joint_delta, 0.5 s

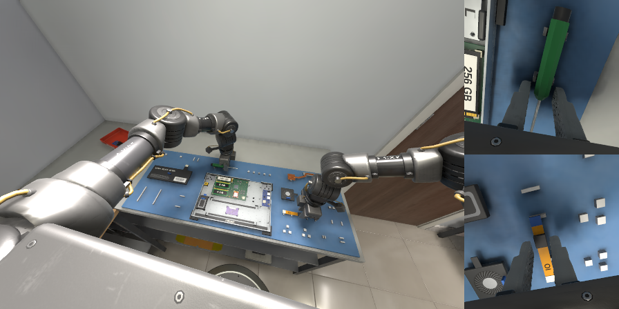R joints 89 25 -124 109 -57 -11 78, 443 -204 46, 0 0 -100, -100 -5 0, 22. L joints 80 10 -109 55 -67 3 50, 616 168 29, 0 0 -100, 100 4 0, 28. Torso joints 796. Base. Head 14 48. Camera 127 19 691, 65 16 -74, 24 -97 0

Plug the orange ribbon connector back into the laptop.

R492500498490505498492500 L512508509523487497510501 E499500
